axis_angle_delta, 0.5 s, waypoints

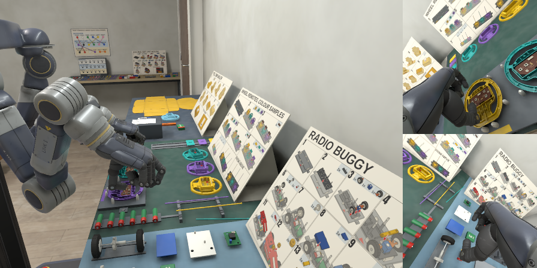R 440 -376 158, 0 0 -100, 100 -1 0, 28, tips 16 17 107, 16 76 108, 6 44 74, -10 40 66, -21 39 60. L 386 142 43, 15 14 -98, -99 0 -15, 22, tips 17 -21 106, 17 -73 108, 6 -44 72, -10 -40 64, -22 -40 58. Base. Camera 492 -911 473, 15 93 -34, 99 -17 -2

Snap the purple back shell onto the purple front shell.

right position: 9.6 17.9 -3.5; rotation: 0.09 -0.25 -0.96 1.6; gripper: 2.8; thumb: 0.0 0.0 0.0; index: 0.0 0.0 0.0; middle: 0.0 0.0 -0.1; ring: 0.0 0.0 -0.1; little: 0.0 0.0 0.0
left position: 9.1 14.6 6.4; rotation: -0.66 0.74 -0.10 8.8; gripper: 2.4; thumb: 0.0 0.1 0.0; index: 0.0 -0.1 0.0; middle: 0.0 0.0 0.2; ring: 0.0 0.0 0.2; little: 0.0 0.1 0.2
base: 0.0 0.0 0.0
